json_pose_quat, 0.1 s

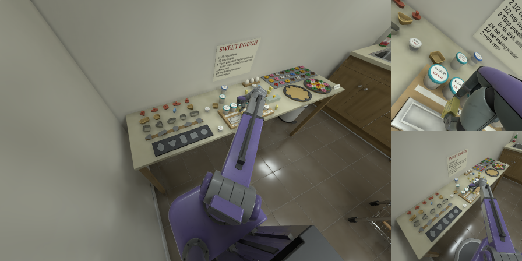R 519 -480 124, -4 1 -100, 99 -16 -4, 11, tips 15 23 122, 15 66 123, 7 33 73, -8 29 66, -17 31 58. Base. Camera 21 136 811, 53 -27 -80, -45 -89 0
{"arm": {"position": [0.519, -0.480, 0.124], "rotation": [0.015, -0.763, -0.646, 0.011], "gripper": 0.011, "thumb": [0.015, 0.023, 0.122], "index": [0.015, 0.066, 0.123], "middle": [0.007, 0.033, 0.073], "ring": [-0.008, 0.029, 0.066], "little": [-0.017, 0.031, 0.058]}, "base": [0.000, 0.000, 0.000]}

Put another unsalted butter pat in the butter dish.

{"arm": {"position": [0.500, -0.511, 0.100], "rotation": [0.017, -0.731, -0.682, 0.017], "gripper": 0.000, "thumb": [0.015, 0.032, 0.120], "index": [0.016, 0.059, 0.121], "ring": [-0.008, 0.030, 0.064], "little": [-0.016, 0.031, 0.059]}}
